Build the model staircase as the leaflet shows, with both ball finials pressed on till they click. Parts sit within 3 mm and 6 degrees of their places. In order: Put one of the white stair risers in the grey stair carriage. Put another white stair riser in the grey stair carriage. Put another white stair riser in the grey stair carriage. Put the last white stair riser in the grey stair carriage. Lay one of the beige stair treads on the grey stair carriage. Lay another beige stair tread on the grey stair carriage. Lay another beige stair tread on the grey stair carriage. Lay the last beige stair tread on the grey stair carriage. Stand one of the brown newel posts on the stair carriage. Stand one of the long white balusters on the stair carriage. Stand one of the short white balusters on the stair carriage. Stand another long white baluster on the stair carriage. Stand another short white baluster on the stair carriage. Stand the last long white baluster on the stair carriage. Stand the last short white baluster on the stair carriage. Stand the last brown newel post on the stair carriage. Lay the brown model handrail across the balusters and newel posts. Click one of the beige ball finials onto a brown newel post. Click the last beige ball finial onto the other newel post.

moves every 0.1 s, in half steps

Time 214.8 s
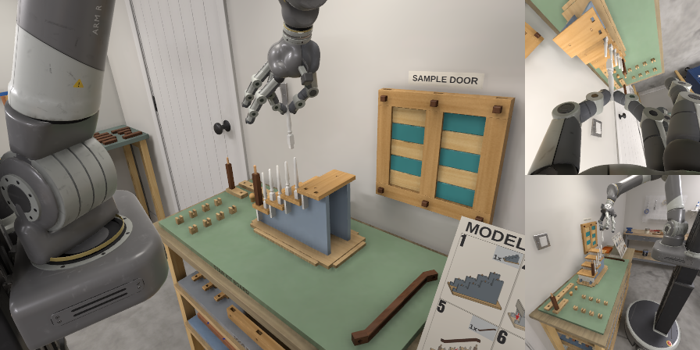C524 R511548461484589543402492479002t500485675i530596676m500510678r470596676e464456358

R535522446505478504500e573554427
R527558480504482501500e596572437
R518582509504488501500e601582460
R508584523502494501500e589580481
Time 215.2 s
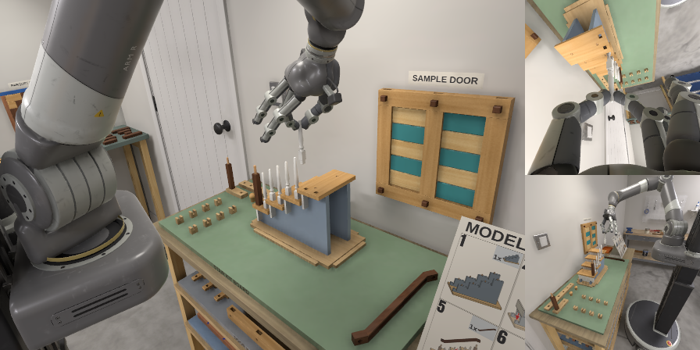C524 R516559455476587544406492466002t500485675i530596676m500510678r470596676e483471345

R503576522500498500500e569570491
R503556512e542544496
R500538503e520520500
R500522500e506506502
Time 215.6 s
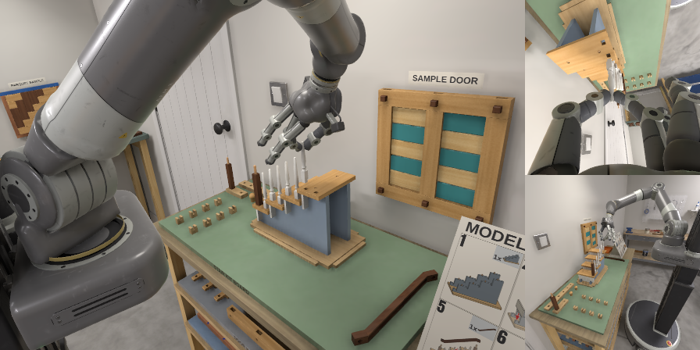C524 R517573459476587543407492464002t500485675i530596676m500510678r470596676e494482344

R500510500
R500504500
hold
hold
R500502500
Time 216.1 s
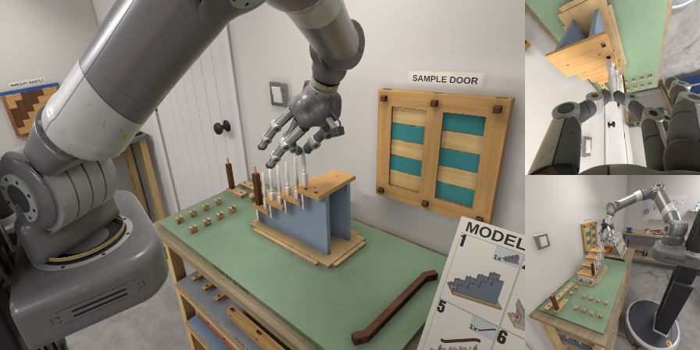C524 R517574459476587543407492465002t500485675i530596676m500510678r470596676e494482344

R501506498
R503508500502498501500
R503508502
R502508501
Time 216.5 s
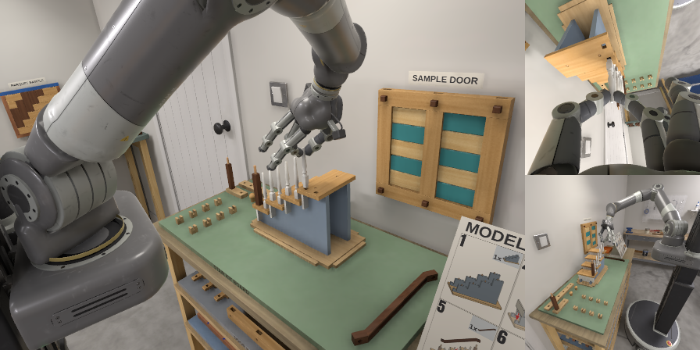C524 R517576459475586544407492464002t500485675i530596676m500510678r470596676e495483344

R500506500
R500504500
R500506500
R500506500
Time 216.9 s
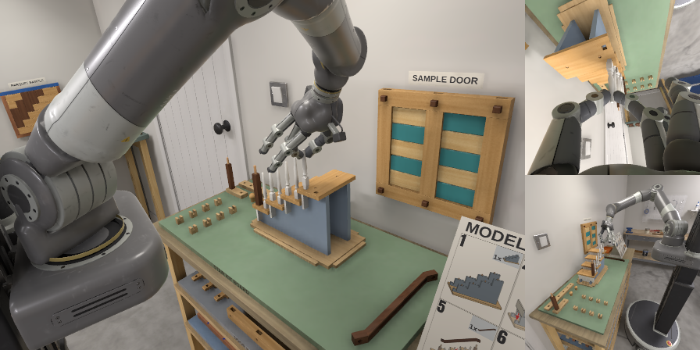C524 R517578459475586544407492464002t500485675i530596676m500510678r470596676e495484344

R500506500
R500506500
R500508500
R500508500
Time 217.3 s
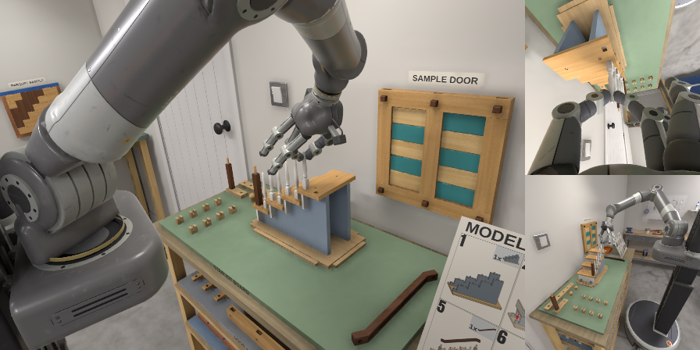C524 R517579459475586544407492464002t500485675i530596676m500510678r470596676e496485344

R498506499
R498504499
hold
hold
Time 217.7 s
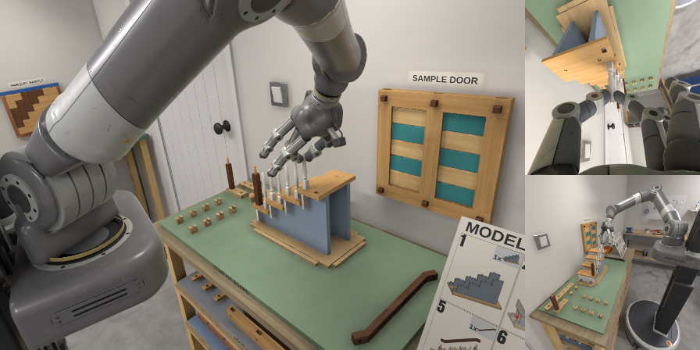C524 R517580459475586544407492464002t500485675i530596676m500510678r470596676e496485344

Rt500508497m500488495
R500498500t500502499m500496499
Rt500499500m500501500
R500496500t500498500m500502500
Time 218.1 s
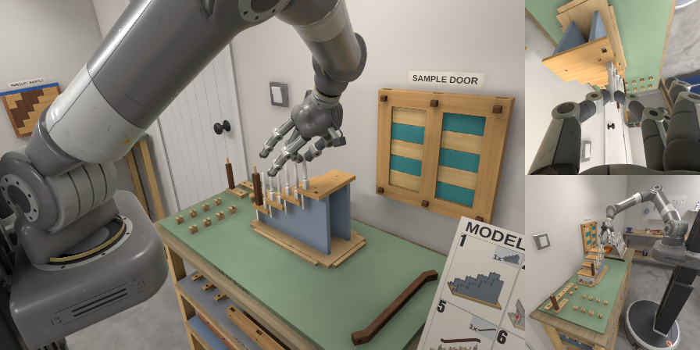C524 R517580459475586544407492464004t500484675i530596676m500511678r470596676e496485344

R500482500t500497500m500503499
R499466502t500495500i500502499m500505500r500502499
R495446506498502499500t500488500i500514492m500512500r500514492
R490434517497506500500t500491500i500517491r500517491
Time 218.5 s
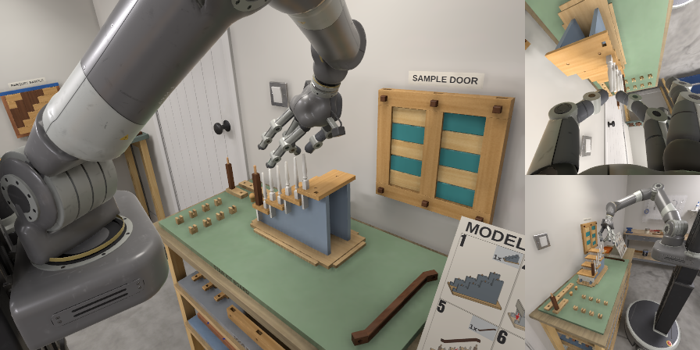C524 R517572459476587544407492465015t500479676i530599674m500517678r470599674e493481344

R479450539497508500500i500516490r500516490
R466476560497508500500i500514490r500514490
R455506578494512501500i500512491r500512491
R446528590494514501500
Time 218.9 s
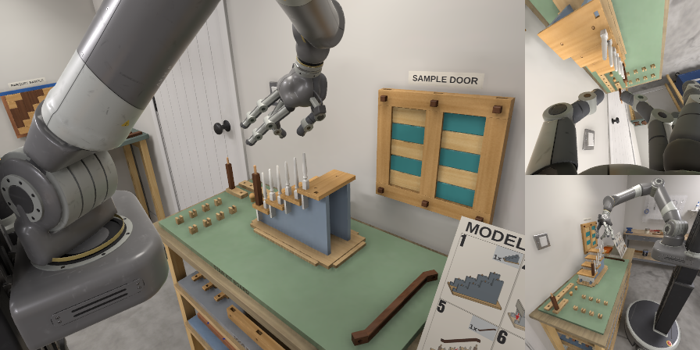C524 R510567472479588542404490472029t500473676i530619661m500525678r470619661e491476354

R442538596496514499500i500505496r500505496
R443540597496516499500
R445538596496516499500
R445538596496516499500i500501499r500501499
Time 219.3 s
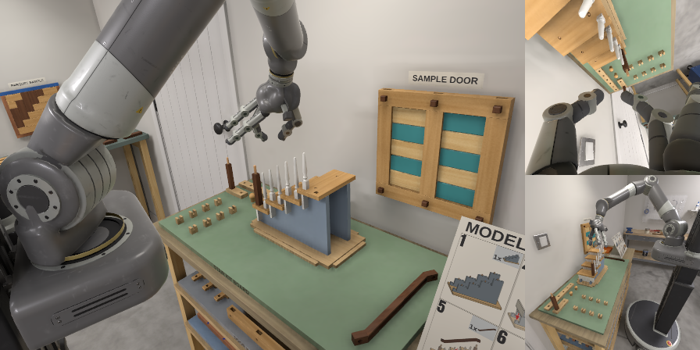C524 R498575493483590541402489484029t500473676i530624658m500525678r470624658e491475376

R443540597497516498500
R442540596497516498500
R442538596497516498500
R445538596497516498500
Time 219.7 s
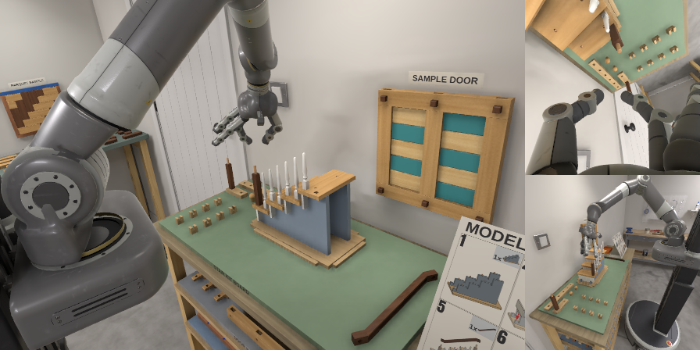C524 R485584515488591539401489496029t500473676i530625657m500525678r470625657e486477399

R445540596498516499500
R443540597498516499500
R443540597497516498500
R442540596497516498500
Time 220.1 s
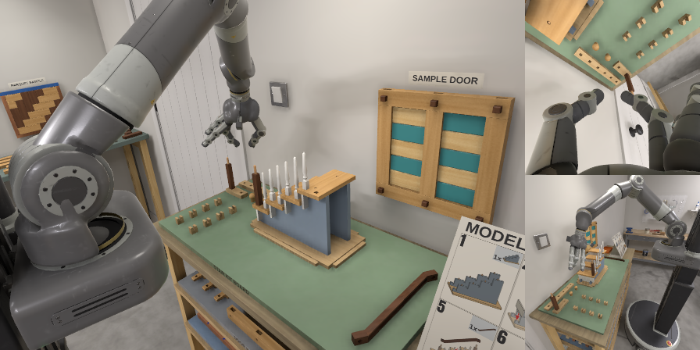C524 R472593536493593537401489509029t500473676i530625657m500525678r470625657e477484422

R442540596498518499500
R445540596498518499500
R446540594498516499500
R448540591500514497500
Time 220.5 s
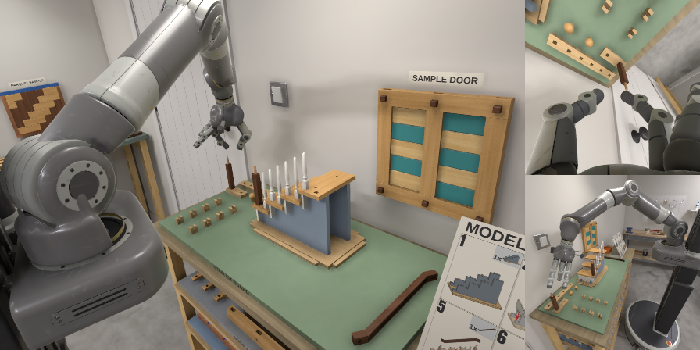C524 R460601557498594535403490522029t500473676i530625657m500525678r470625657e464498442

R456538577500512497500
R466534557501508498500
R483532530501504498500
R498530509
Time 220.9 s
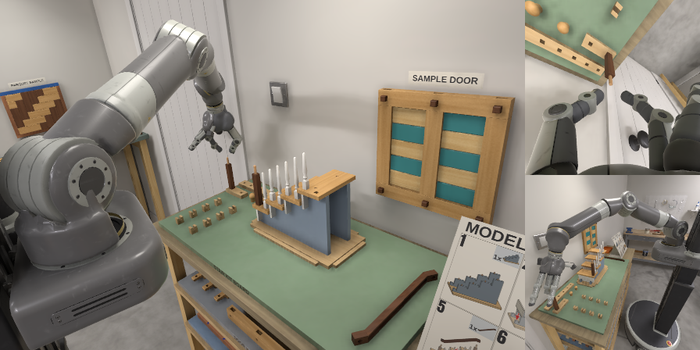C524 R452609570501594534404491528029t500473676i530625657m500525678r470625657e454511453

R503520500
R501512498
hold
hold
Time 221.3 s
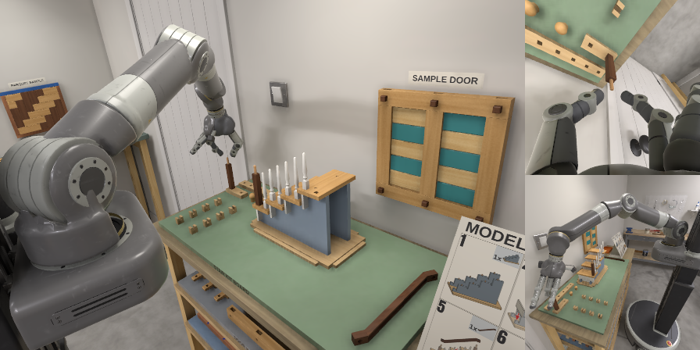C524 R452612570502594535404491528029t500473676i530625657m500525678r470625657e454512454

R500500500
hold
hold
R501512498t500504500m500495500
R501522498
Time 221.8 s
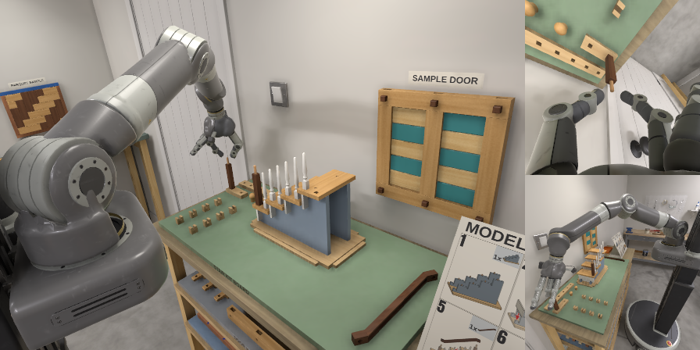C524 R452614570502594535404491528026t500474676i530625657m500523678r470625657e454513454

R500526500502500501500t500504500m500495500
R499524502t500504500m500495500
R500520497t500504500m500495500
R500512500t500504500m500495500
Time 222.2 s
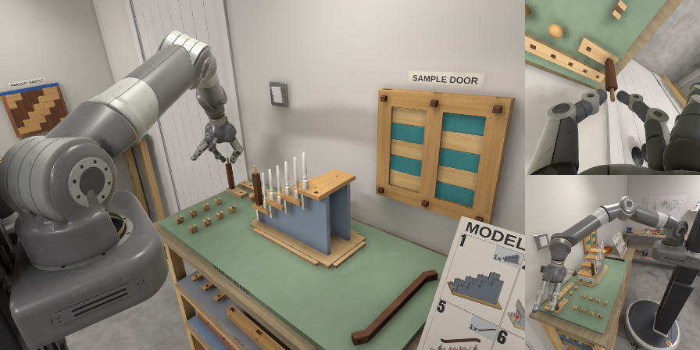C524 R452619570501594535404491528015t500479676i530625657m500517678r470625657e455516455

R500506500t500504501m500494500
Rt500504501m500494500
Rt500505500m500494500
Rt500506500m500494500
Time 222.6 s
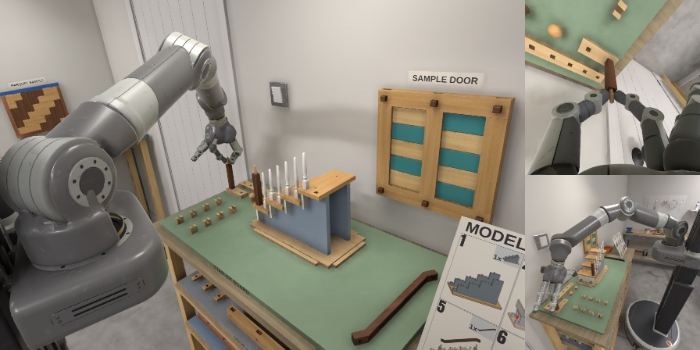C524 R452619570501594535404491528006t500483676i530625657m500512679r470625657e455516455

Rt500503499m500496498
Rt500506497i500496504m500490495r500496504
Rt500510495i500493506m500483491r500493506
Rt500511495i500493506m500482491r500493506
